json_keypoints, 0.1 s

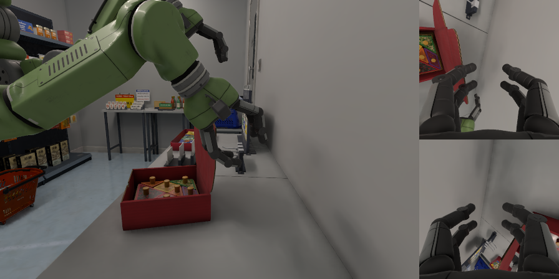R 730 -139 973, 63 22 -74, -75 -5 -66, 48, tips 18 -32 147, 18 32 147, -18 32 147, -18 -32 147. L 696 66 1140, 64 5 -77, 77 5 64, 46, tips 18 31 147, 18 -31 147, -18 -31 147, -18 31 147. Base. Camera 609 -551 1083, 12 97 -23, 99 -13 1
{"right": {"points": [654.3, -164.7, 1062.3, 755.9, -136.7, 995.5, 704.8, -140.4, 950.8], "thumb": [18.4, -32.0, 147.1], "index": [18.4, 32.0, 147.0], "middle": [-18.4, 32.2, 146.9], "ring": [-18.4, -32.1, 146.9]}, "left": {"points": [618.8, 60.4, 1232.3, 720.7, 68.1, 1161.3, 670.3, 64.5, 1119.1], "thumb": [18.4, 31.0, 146.9], "index": [18.4, -30.8, 146.9], "middle": [-18.4, -30.8, 146.8], "ring": [-18.4, 30.7, 146.7]}, "base": [0.0, 0.0, 0.000]}

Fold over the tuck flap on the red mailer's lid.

{"right": {"points": [654.5, -165.2, 1062.2, 756.0, -137.1, 995.4, 704.8, -140.8, 950.6], "thumb": [18.4, -32.1, 147.1], "index": [18.4, 32.1, 146.9], "middle": [-18.4, 32.3, 146.9], "ring": [-18.4, -32.2, 146.9]}, "left": {"points": [629.5, 49.2, 1224.8, 731.9, 56.3, 1154.4, 681.6, 52.7, 1111.8], "thumb": [18.4, 31.1, 146.9], "index": [18.4, -30.9, 146.8], "middle": [-18.4, -30.5, 146.7], "ring": [-18.4, 30.8, 146.7]}}
